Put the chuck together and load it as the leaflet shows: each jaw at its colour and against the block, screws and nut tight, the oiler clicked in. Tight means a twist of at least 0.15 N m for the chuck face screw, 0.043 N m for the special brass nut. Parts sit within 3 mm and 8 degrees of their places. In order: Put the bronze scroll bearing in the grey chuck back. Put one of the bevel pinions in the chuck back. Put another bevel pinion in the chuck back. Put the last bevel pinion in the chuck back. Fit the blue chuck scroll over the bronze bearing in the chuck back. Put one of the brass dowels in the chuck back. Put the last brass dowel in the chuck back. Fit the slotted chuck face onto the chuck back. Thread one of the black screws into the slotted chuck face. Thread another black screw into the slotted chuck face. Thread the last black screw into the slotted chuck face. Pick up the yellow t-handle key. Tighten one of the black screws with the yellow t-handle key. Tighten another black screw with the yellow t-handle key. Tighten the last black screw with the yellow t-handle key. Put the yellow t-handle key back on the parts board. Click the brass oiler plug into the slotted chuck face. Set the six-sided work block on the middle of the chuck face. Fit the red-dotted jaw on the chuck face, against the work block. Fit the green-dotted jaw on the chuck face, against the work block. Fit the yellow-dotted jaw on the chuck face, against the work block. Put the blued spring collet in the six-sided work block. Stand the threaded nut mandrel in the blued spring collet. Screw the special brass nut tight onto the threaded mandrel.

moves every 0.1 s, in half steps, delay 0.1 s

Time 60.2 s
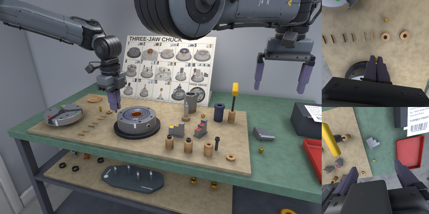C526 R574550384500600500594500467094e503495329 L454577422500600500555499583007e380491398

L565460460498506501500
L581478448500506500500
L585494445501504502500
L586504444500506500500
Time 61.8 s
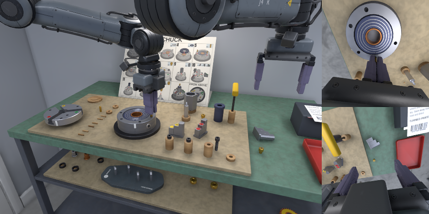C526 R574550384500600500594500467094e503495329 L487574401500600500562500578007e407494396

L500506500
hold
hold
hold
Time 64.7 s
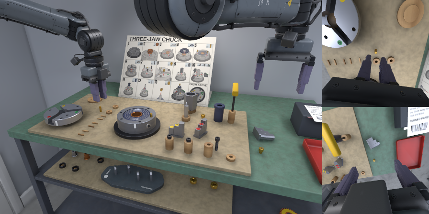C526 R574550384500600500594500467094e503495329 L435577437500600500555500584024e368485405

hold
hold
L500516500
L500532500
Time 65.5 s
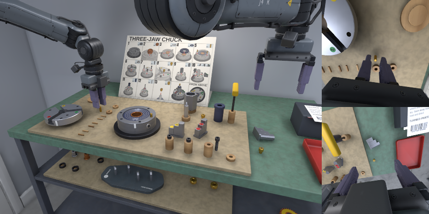C526 R574550384500600500594500467094e503495329 L435585437500600500555500584024e370485405

L500512500
hold
L500500500
L500500500500500500476
hold
L500500500
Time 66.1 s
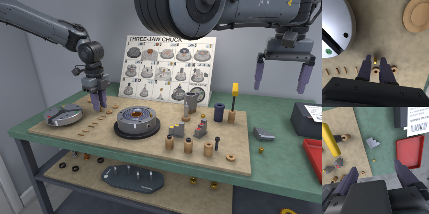C526 R574550384500600500594500467094e503495329 L435587437500600500555500584024e370485405

hold
hold
hold
hold
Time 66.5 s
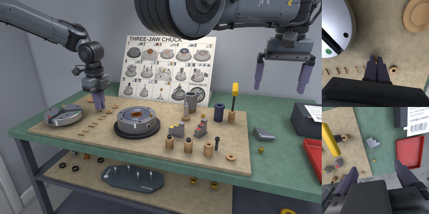C526 R574550384500600500594500467094e503495329 L435587437500600500555500584007e370485405

hold
L501480497
L505462490
L515460471
L529464450500504500500
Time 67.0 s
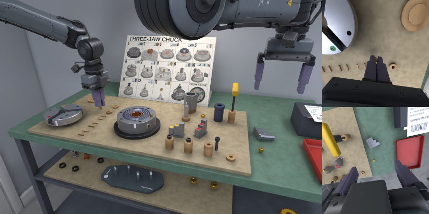C526 R574550384500600500594500467094e503495329 L435582436500600500555500584007e369485405

L544466432
L553468422500504500500
L560470422498506501500
L563474425498506501500
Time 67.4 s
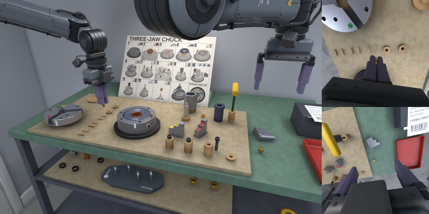C526 R574550384500600500594500467094e503495329 L445574420500600500558500582007e373489397

L565484426500506500500
L563496425501506502500
L553506435500504500500
L541508448500502500500
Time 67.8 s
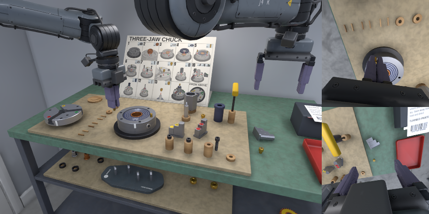C526 R574550384500600500594500467094e503495329 L460571403500600500561500579007e382493392

L520506472500502500500
hold
hold
L500500500
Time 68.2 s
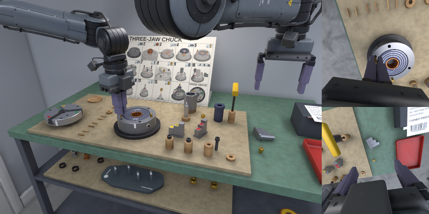C526 R574550384500600500594500467094e503495329 L463572398500600500562500578007e384493392

hold
L500504500
L500510500
L500510500
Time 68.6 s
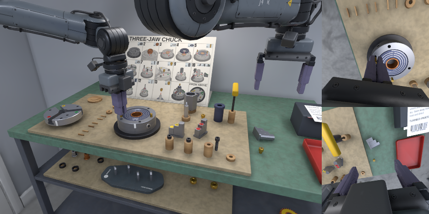C526 R574550384500600500594500467094e503495329 L463573398500600500562500578007e384493393

L500508500
L500506500
L500506500
hold
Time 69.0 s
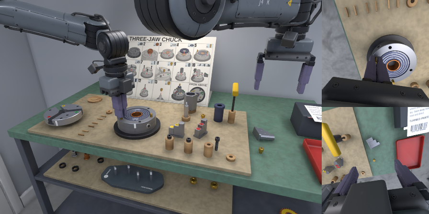C526 R574550384500600500594500467094e503495329 L463575398500600500562500578007e384493394

hold
L500500500
hold
L500502500
L500510500
L500516500
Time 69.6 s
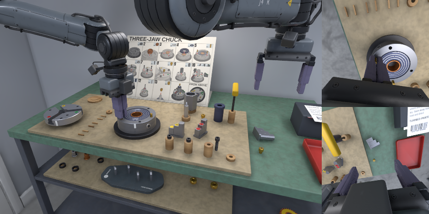C526 R574550384500600500594500467094e503495329 L463576398500600500562500579007e384492395

L500512500
L500504500500500500511
hold
hold
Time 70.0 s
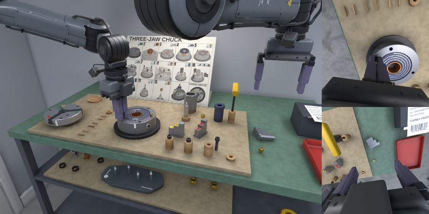C526 R574550384500600500594500467094e503495329 L463577398500600500562500579007e384492396

hold
hold
hold
L500476500
L495458504500502500540
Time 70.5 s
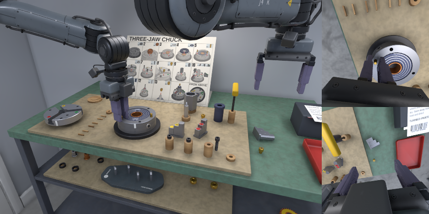C526 R574550384500600500594500467094e503495329 L463578398500600500562500578018e384492396

L471466514500512500540
L444484528500522500530
L419500541500532500500
L405510550500538500500
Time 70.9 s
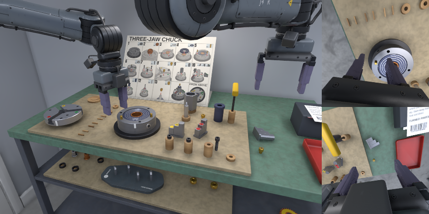C526 R574550384500600500594500467094e503495329 L457571401500600500569500573061e378492394

L400514552500540500500
L399514550500542500500
L399516550500542500500
L403514551500540500500
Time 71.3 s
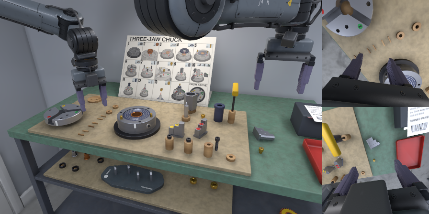C526 R574550384500600500594500467094e503495329 L433574413500600500589500545062e357477407

L410512546500536500500
L427510538500530500500
L457506522500516500500
L487502507500504500500
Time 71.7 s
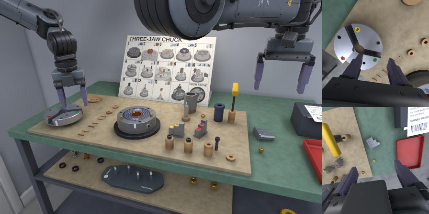C526 R574550384500600500594500467094e503495329 L415576423500600500598500521062e348468411

hold
hold
L499520498500500500500
L501540497
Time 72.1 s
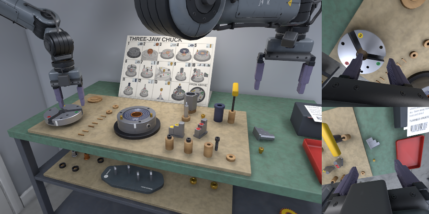C526 R574550384500600500594500467094e503495329 L414577423500600500598500521062e348468411

L503540497
L500530500
L500522500
L500518500
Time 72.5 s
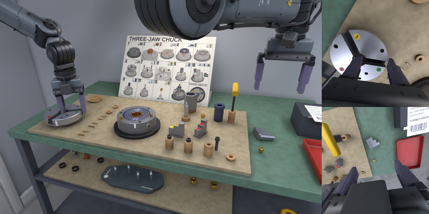C526 R574550384500600500594500467094e503495329 L415585423500600500598500521062e351472410

hold
L500502500
hold
hold
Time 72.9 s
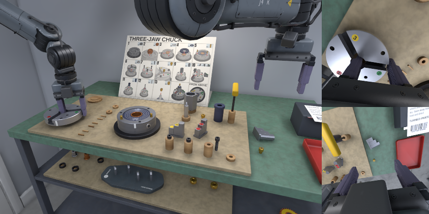C526 R574550384500600500594500467094e503495329 L415587422500600500598500521062e352472410

L500500500500502500460
L500500500500502500460
L500500500500500500460
hold
L502500499500500500460
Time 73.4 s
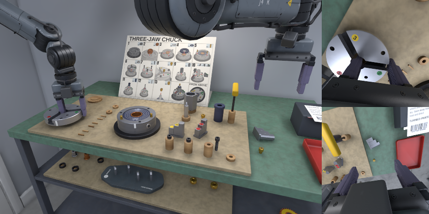C526 R574550384500600500594500467094e503495329 L415587423500600500598500520056e352472410

L500500500500500500460
L500500500500500500460
L500500500500500500460
hold
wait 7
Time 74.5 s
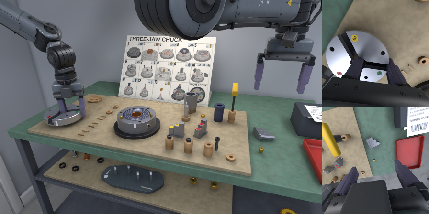C526 R574550384500600500594500467094e503495329 L414587423500600500598500520056e352472410

hold
hold
hold
hold
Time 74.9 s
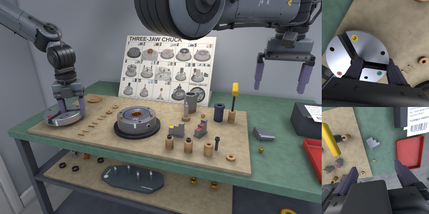C526 R574550384500600500594500467094e503495329 L414587423500600500598500520056e352472410

hold
hold
hold
hold
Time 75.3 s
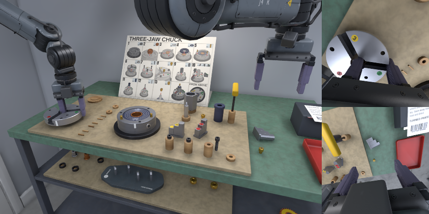C526 R574550384500600500594500467094e503495329 L414587423500600500598500520056e352472410

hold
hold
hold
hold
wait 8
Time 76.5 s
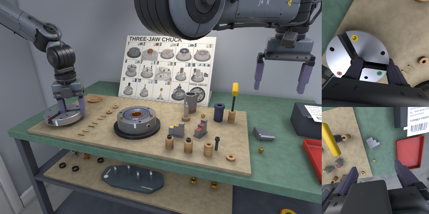C526 R574550384500600500594500467094e503495329 L414587423500600500598500520056e352472410

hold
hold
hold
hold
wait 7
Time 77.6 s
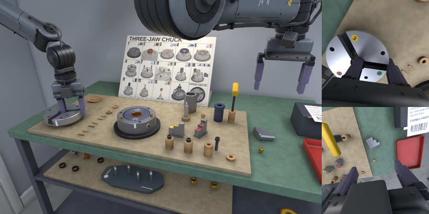C526 R574550384500600500594500467094e503495329 L414587423500600500598500520056e352472410

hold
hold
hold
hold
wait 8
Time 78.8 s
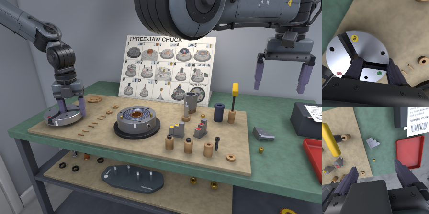C526 R574550384500600500594500467094e503495329 L414587423500600500598500520056e352472410

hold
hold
L502478499
L504456499
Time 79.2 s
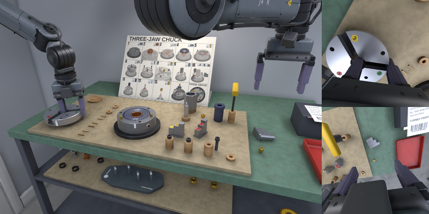C526 R574550384500600500594500467094e503495329 L415586422501600500598499520056e351472410

L515440501
L530440500
L556446491499500503500
L574452487
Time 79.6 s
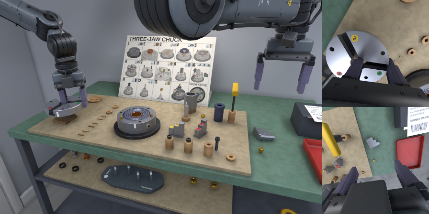C526 R574550384500600500594500467094e503495329 L421575421501600500598499520056e352471411

L584458485
L586464485
L586472485
L588480484
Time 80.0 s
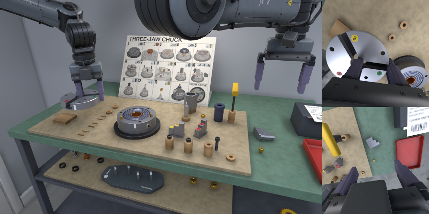C526 R574550384500600500594500467094e503495329 L438569417501600500598499520056e361477412

L590488483
L589492482
L587494482
L587496482
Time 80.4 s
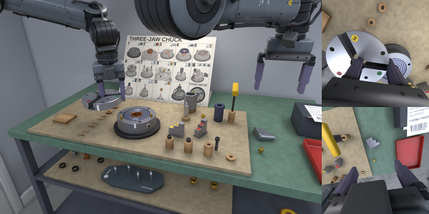C526 R574550384500600500594500467094e503495329 L460569413502600500598498520056e383486412

L587498482
L585500483
L578502486
L565500486
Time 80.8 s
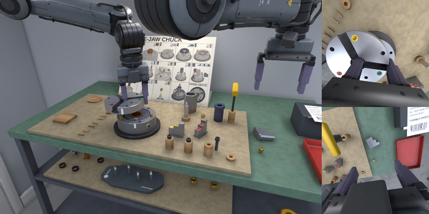C526 R574550384500600500594500467094e503495329 L478571409502600500598498520056e401489412

L537496491
hold
L497492503
hold
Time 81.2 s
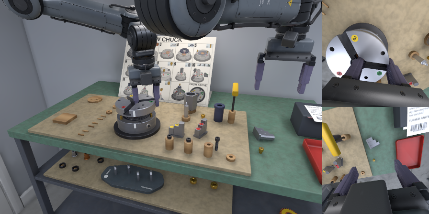C526 R574550384500600500594500467094e503495329 L483572408502600500598498520056e406488411

hold
hold
hold
L500492500
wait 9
L499498503500502506500
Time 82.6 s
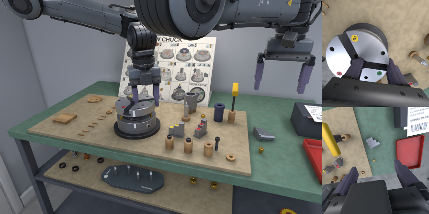C526 R574550384500600500594500467094e503495329 L483572408502600500598498520056e406488411

L499506503
L501504502500502506500
L498500501
L501498502
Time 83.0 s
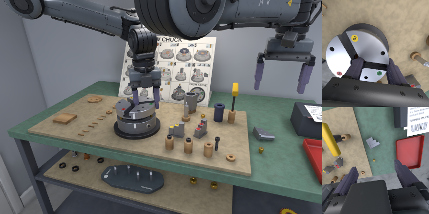C526 R574550384500600500594500467094e503495329 L483574408501600501598499519056e407488412

L499498503
L498496501
hold
hold
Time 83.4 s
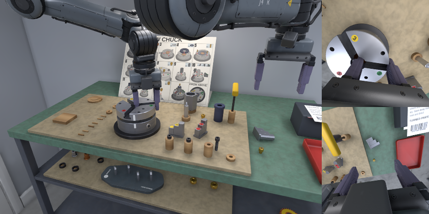C526 R574550384500600500594500467094e503495329 L483575408500600501598499519056e407488412

hold
L500494500
L501498502
L501500502
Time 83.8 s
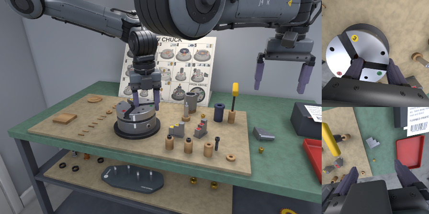C526 R574550384500600500594500467094e503495329 L483576408500600501598500519056e407488412

L498500501
L498500501499500503500
L500500500500500500500
hold
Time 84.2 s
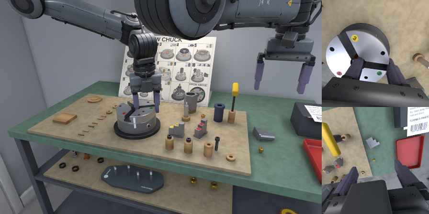C526 R574550384500600500594500467094e503495329 L483577408501600500598499519056e408488412

L500498500500500500510
L500498500500500500506
hold
hold
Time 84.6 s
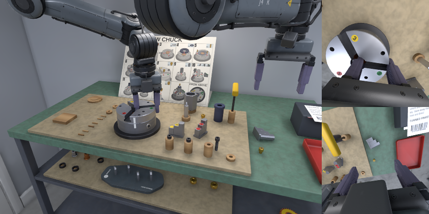C526 R574550384500600500594500467094e503495329 L483577408501600500598499519057e408488412

hold
hold
hold
hold
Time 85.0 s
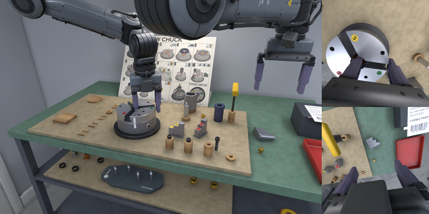C526 R574550384500600500594500467094e503495329 L484577408501600500598499519062e408488412

hold
R481508494500468500460 L499480498
R462518488500436500460 L498458501
R450526484500420500460 L492452503500498500500
R448528484500410500500 L484456510501496502500e490508482
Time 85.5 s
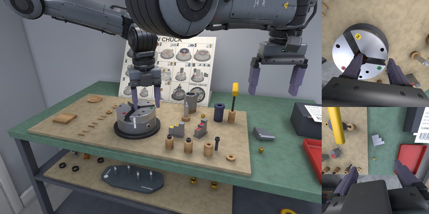C526 R567553382500600500600500507094e499494325 L483570408501600500598499519062e406489411

R447530482500406500500 L459468523501490502500
R445530483500406500460 L432482536500484500500
R443530484501406502460 L413488548500480500500
R443530484501408502473 L409488549498480501500
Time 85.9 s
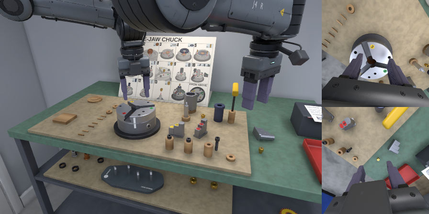C526 R557559379501600500576500565054e498492317 L472565414501600501596499528062e399489409

R446528485500408500500 L411490548498480501500
R448528484500408500500 L411490548500480500500e421470530
R448528484501406502500 L410488551501480502500e418452550
R447528487501408502500 L408488553500478500500e419442552
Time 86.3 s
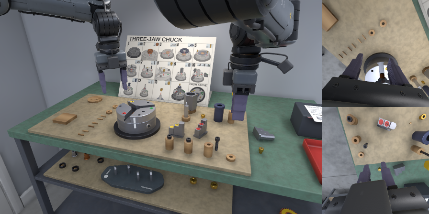C526 R545565375501600500514500599030e509489302 L452563425500600501591499542062e381485413

R450526486500416500500 L409488549498478501500e420448530
R457524485500430500500 L408488547498480501500
R478514491501458502500 L411488548500480500500
L408490551500480500500
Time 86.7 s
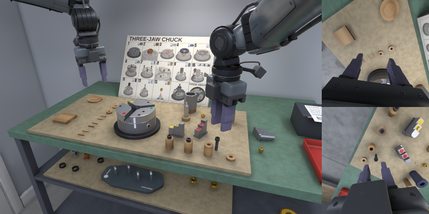C526 R535571371500600500455501589030e534483293 L429560437500600500581500558062e360472419

R499500503 L408488551500480500500
L409488549500480500500
L418490544500480500500
L431492539500484500500
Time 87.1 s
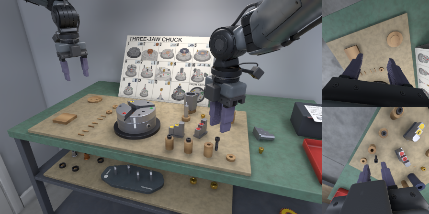C526 R534571372500600500455500589030e534483293 L410557448500600500571500570062e347462418

L461494522500492500500
L487498507
hold
hold
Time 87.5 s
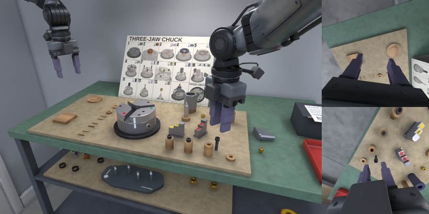C526 R535571372500600500455500589030e534483293 L404556451500600500569500573062e344459418

R499516503
R499530503
R501534502
R502532499
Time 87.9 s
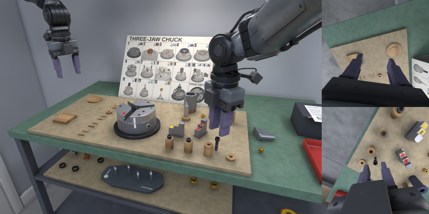C526 R534576372500600500455500589030e537483294 L404556451500600500569500573062e344460418

R500528500
R500520500
R499510498
hold
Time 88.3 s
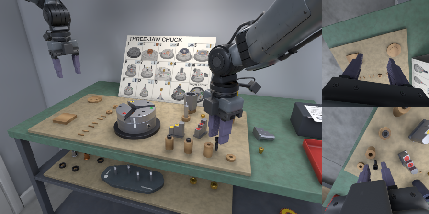C526 R534581372500600500455500589030e540483296 L404556451500600500569500573062e344460418

hold
R501500502500500500470
hold
hold
hold
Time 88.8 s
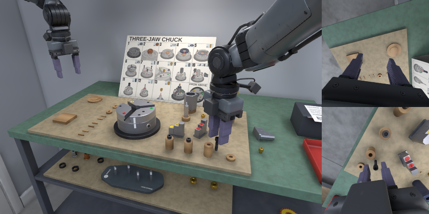C526 R534581372500600500455500589029e540483296 L404556451500600500569500573062e344460418

hold
hold
hold
hold
R498480501500498500500e491498493
